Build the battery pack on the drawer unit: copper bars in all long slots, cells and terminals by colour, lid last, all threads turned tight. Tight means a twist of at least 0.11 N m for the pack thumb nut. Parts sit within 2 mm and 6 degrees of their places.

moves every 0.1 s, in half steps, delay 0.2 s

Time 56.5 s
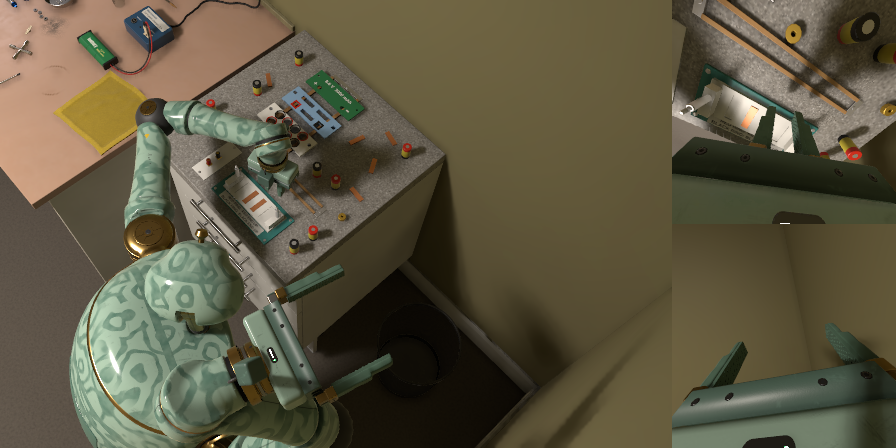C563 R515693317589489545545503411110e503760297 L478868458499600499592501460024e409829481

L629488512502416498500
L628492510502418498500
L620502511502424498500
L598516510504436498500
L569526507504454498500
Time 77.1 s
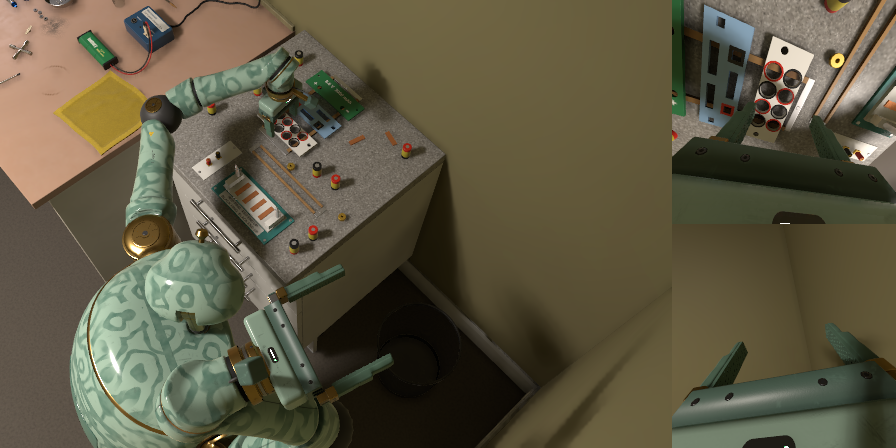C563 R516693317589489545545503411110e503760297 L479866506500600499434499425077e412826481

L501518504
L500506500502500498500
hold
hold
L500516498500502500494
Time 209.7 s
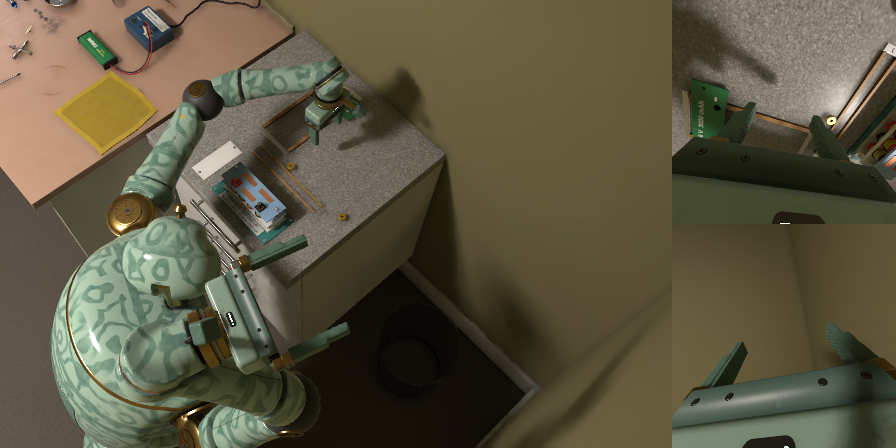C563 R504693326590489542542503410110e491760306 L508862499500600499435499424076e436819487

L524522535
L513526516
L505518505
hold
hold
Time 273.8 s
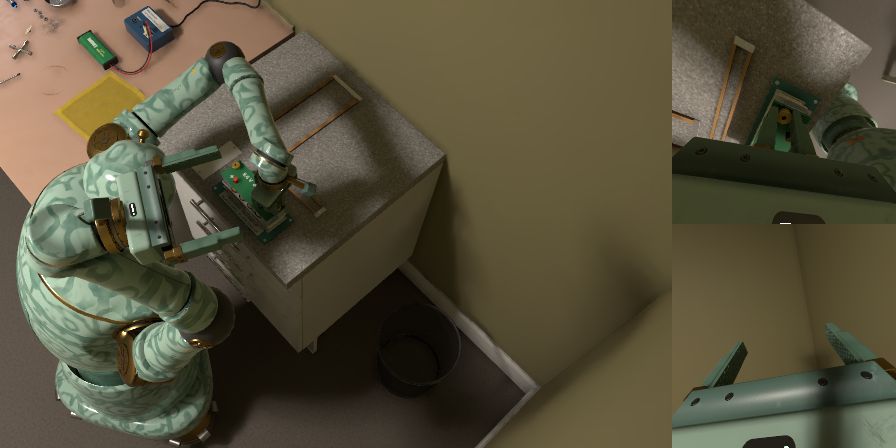C563 R473693357595489529529504404110e457760340 L477860442500600500436501423018e448810508

L498500501503618501500
L498500501503616501500
L498500501500616500500
L498500501501618502500
L498500501503618501500
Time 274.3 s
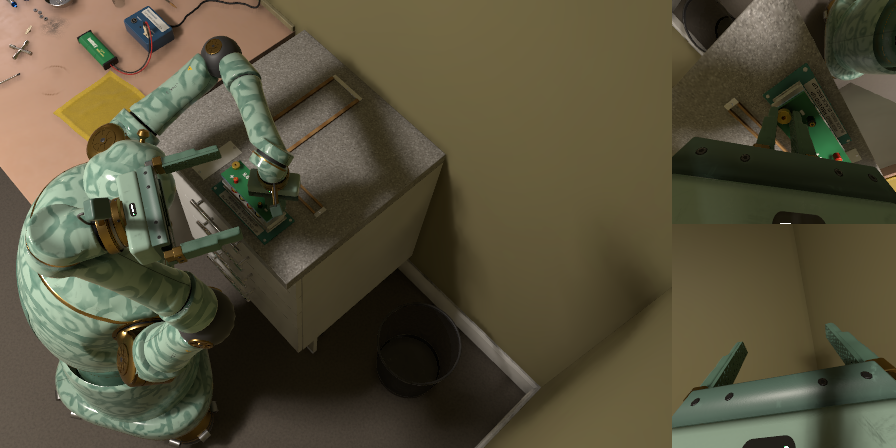C563 R473693357595489529529504404110e457760340 L477860442501600500402500521018e446805507

L498500501502616499500
L498500501502618499500
L498498501503618501500
L498498501503608501500
L498498501502568499500
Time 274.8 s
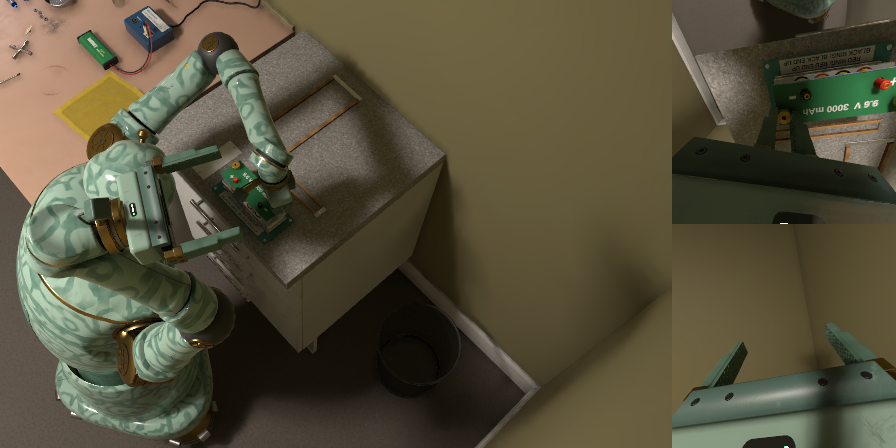C563 R473693357595489529529504404110e457760340 L477861442501600500474500597018e445802507

L498498501500526500500
hold
hold
L498498501500498500510
L498498501500498500508
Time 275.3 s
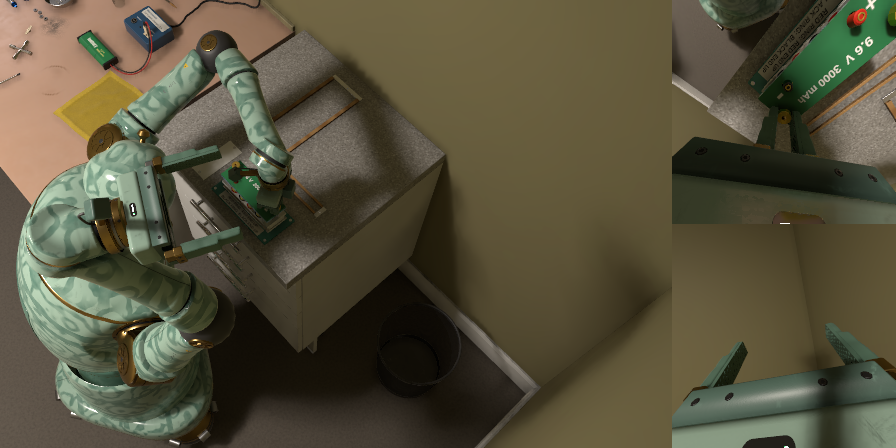C563 R473693357595489529529504404110e457760340 L477861442501600500527500596018e444800506

hold
L500500500
L500500500500492500500
L500500500500452500500
L500498500500408500500
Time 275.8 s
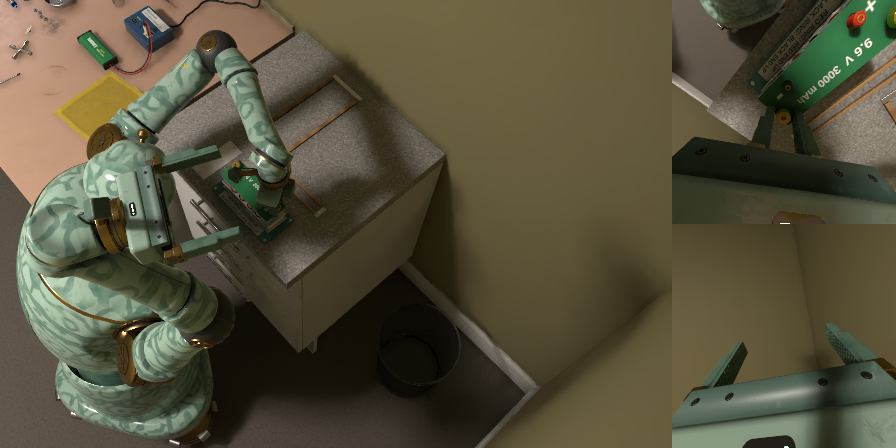C563 R473693357595489529529503404110e457760340 L477860442501600500526500597026e444800507

L497498499500388500500
L499500498499384498500
L500500500499384498500
L498498501498384501500e506522505
L498498501497382499500
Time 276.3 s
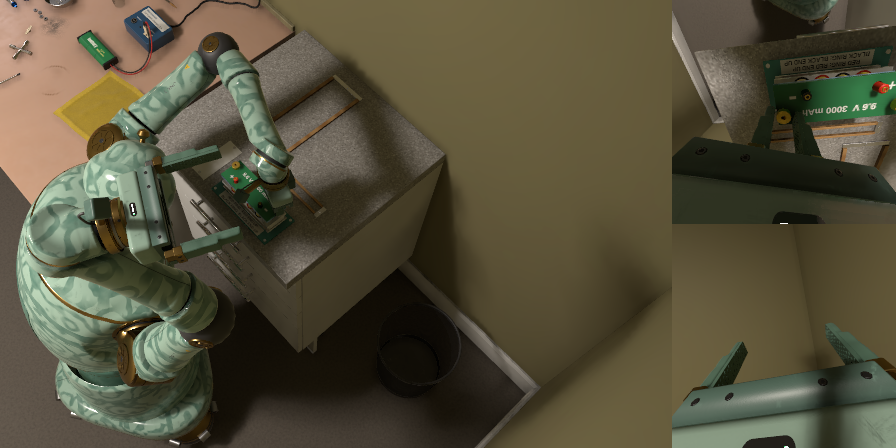C563 R473693357595489529529504404110e457760340 L477861442500600501450500587026e445802507

L500500500499382498500
L499500498500384500500
L499500498500384500500
L498498501499384498500
L498498501499384498500
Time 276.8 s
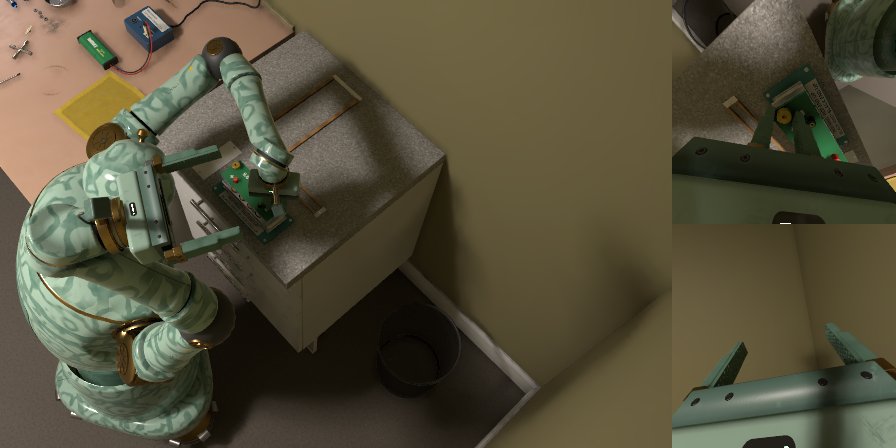C563 R473693357595489529529503404110e457760339 L477861442500600501400500496026e447807507

L497500499497382499500
L499500498497382499500
L500500500500384500500
L500498500500384500500
L500498500500384500500
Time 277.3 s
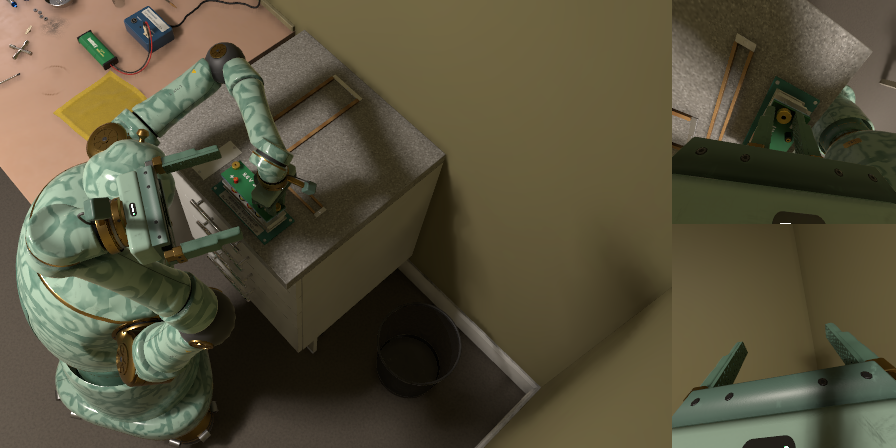C563 R473693357595489529529503404110e457760339 L477861442501600500457500410026e448812508

L498500501500384500500
L497500499499384498500
L497500499499384498500
L500498500499382498500
L500498500500382500500e509532495
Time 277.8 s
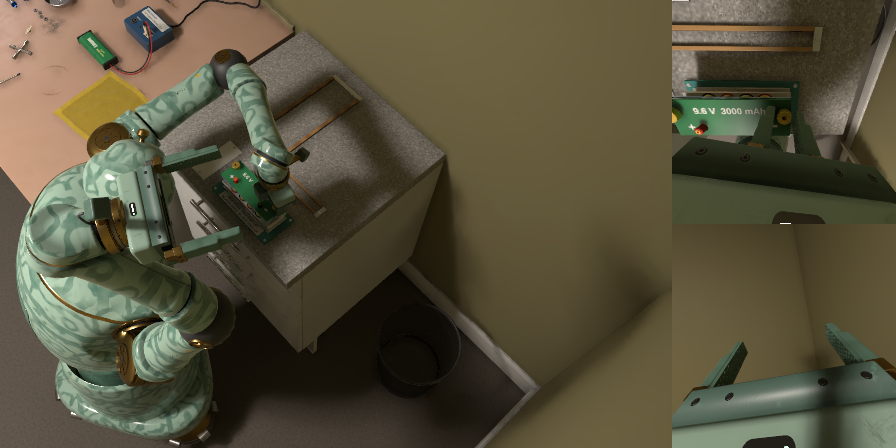C563 R473693357595489529529503404110e457760339 L477861442500600500559500420026e450817508

L500500500498384501500
L499500498497384499500
L497500499499384498500
L497500499500392500489
L500498500500432500500
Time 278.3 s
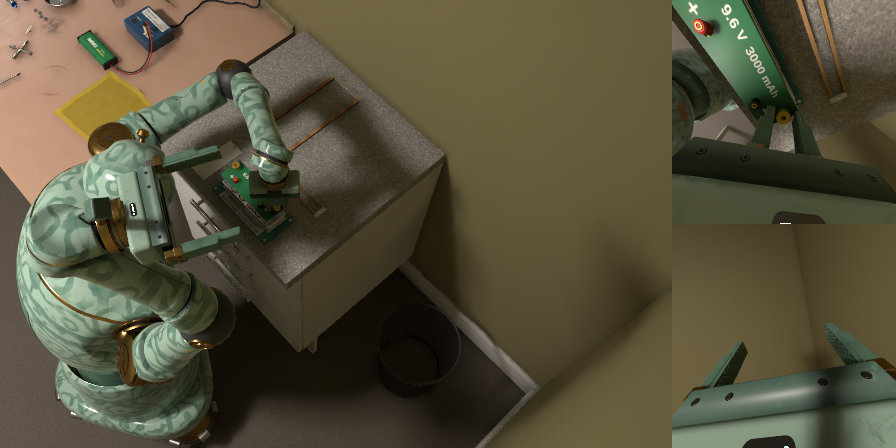C563 R473693357595489529529503404110e457760339 L477860442501600500599499516026e451825507

L498498501500476500500
L498498501500496500500
L498498501500508500496
L498498501500550500500
L498498501500594500500
